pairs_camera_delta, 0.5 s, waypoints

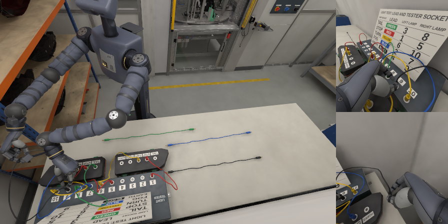R -666 217 698, 41 81 42, -65 58 -49, 1, tips 14 37 124, 16 59 126, 6 45 64, -10 43 56, -22 42 52. L -471 333 688, -18 95 25, -97 -21 9, 1, tips 18 -37 123, 16 -60 125, 6 -45 63, -10 -43 56, -22 -42 51. Base. Camera 908, 6 -60 -79

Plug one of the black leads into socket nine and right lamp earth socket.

R: position x=+86 y=+27 z=+13 grip=-1 thumb thumb_x=+1 thumb_y=+8 thumb_z=-2 index index_x=+1 index_y=-9 index_z=-3 middle middle_x=+0 middle_y=+0 middle_z=+0 ring ring_x=+0 ring_y=+0 ring_z=+0 little little_x=+0 little_y=+0 little_z=+0 | L: position x=+25 y=-105 z=-55 rotation rx=+11.3 ry=+25.3 rz=+1.4 grip=+4 thumb thumb_x=-2 thumb_y=+4 thumb_z=+1 index index_x=-1 index_y=-1 index_z=+1 middle middle_x=+0 middle_y=+1 middle_z=+11 ring ring_x=+0 ring_y=+3 ring_z=+9 little little_x=+0 little_y=+3 little_z=+8 | base forward=+0 left=+0 turn_left=+0.0
